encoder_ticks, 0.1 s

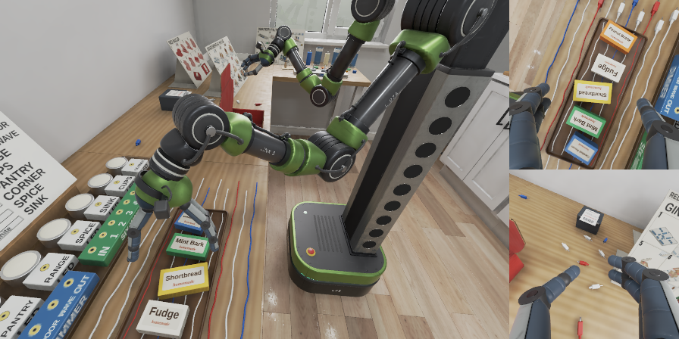R joints 38 11 123 59 -115 42, 554 -384 195, 85 3 -53, 26 -90 36, 40, tips 0 -29 146, 12 28 147, -12 28 146. L joints 31 31 92 -6 -79 157, 585 586 131, -10 33 -94, 96 29 0, 126, tips 0 72 146, 12 -71 147, -12 -71 147. Torso joints 550. Base. Camera 436 817 506, 3 -79 -62, -100 -7 4
2478,2170,3449,2715,734,2527,40,0,-29,146,12,28,147,-12,28,146,2398,2396,3098,1984,1148,3839,126,0,72,146,12,-71,147,-12,-71,147,550,0,0,2048

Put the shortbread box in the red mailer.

2478,2170,3449,2714,734,2526,40,0,-29,146,12,28,147,-12,28,146,2413,2366,3049,2021,1222,3827,126,0,72,146,12,-71,147,-12,-71,146,550,0,0,2048
